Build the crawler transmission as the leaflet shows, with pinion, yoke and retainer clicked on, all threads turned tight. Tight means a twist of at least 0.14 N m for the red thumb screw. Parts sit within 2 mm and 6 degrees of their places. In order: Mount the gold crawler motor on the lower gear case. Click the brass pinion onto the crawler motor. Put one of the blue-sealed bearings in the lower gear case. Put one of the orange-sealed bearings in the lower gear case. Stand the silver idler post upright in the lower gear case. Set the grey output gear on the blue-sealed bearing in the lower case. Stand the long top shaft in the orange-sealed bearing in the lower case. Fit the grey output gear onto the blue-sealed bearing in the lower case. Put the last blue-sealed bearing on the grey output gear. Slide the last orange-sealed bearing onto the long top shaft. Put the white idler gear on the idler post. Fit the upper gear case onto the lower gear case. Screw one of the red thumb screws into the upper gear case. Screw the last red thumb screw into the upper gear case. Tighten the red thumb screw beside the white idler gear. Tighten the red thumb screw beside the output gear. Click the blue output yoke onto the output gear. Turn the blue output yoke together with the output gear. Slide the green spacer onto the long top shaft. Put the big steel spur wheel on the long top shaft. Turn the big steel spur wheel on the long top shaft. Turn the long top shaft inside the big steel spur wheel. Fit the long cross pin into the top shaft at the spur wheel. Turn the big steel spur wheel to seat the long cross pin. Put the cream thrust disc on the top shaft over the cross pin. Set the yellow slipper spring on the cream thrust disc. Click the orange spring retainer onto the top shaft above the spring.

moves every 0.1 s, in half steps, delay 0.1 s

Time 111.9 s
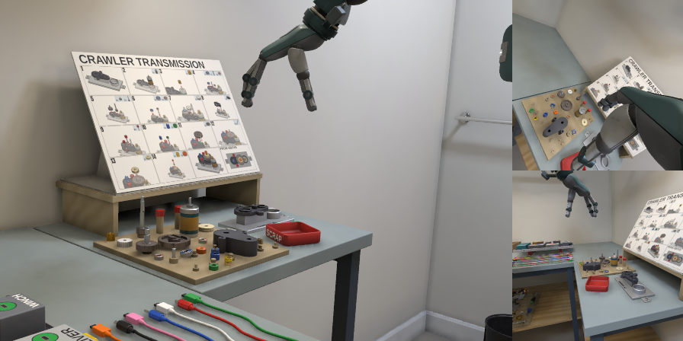C509 R512511515500600500405500533096t515488623i521606624m504606625e576380498

R500540500e504542498
R500528500e512536496
R500512500
hold
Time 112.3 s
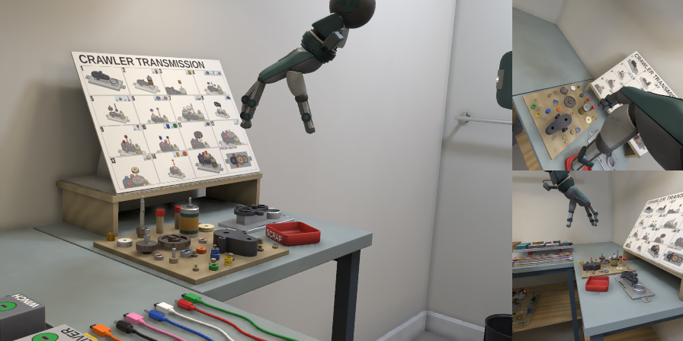C509 R512518515500600500405500533096t515488623i521606624m504606625e577387497

hold
hold
hold
hold
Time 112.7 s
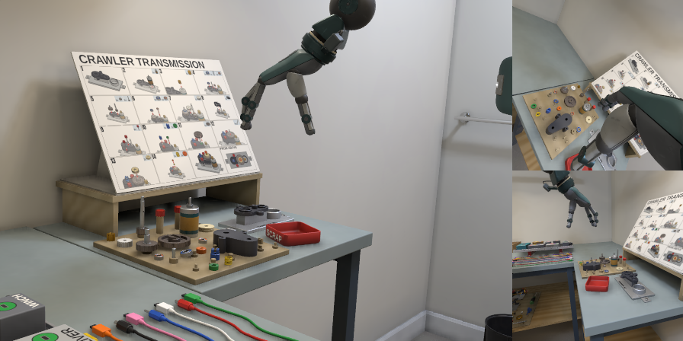C509 R512518515500600500405500533096t515488623i521606624m504606625e577387497

Ri499500500m500491500
Ri497500500m500470494
Ri495500500m501447474
Ri495500500m502449453
Rm502470457
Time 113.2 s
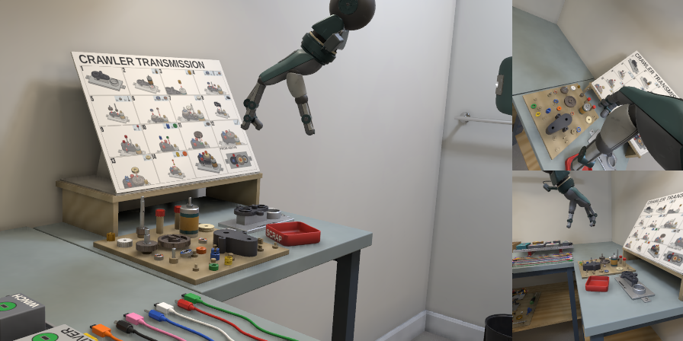C509 R512518515500600500405500533080t515488623i517605624m505562610e577387497

Rm501491475
hold
hold
Rm500500499
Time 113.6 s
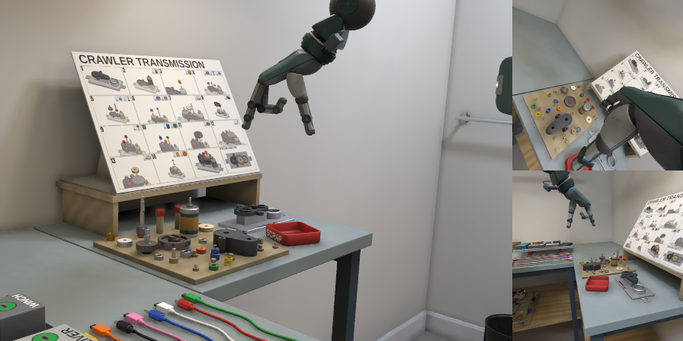C509 R512518515500600500405500533072t515488623i515605624m506544575e577387497

hold
R499502503t500505502i500490502
R491506509504496498500t500512501i500483498
R481514519506494499500t500512501i500484497
R471530527510490497500t500512500i500487488
R468544533512488496500i501488485
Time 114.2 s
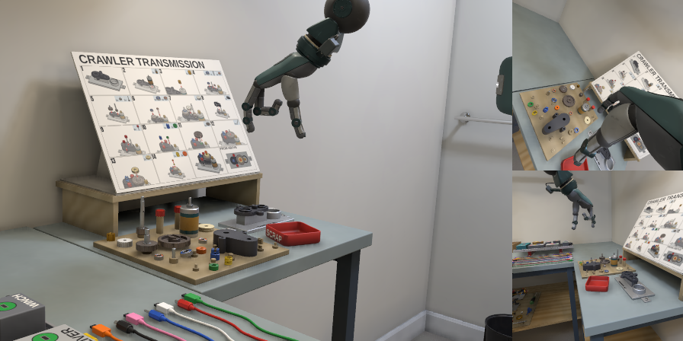C509 R509521519501600504404500529048t515501626i515585620m506544574e573390499

R487558530514486497500t500503497i501491487
R507562526512488498500t500506493i500497493
R493552529511490499500t501511485i500499498
R463538536508494498500t500511484
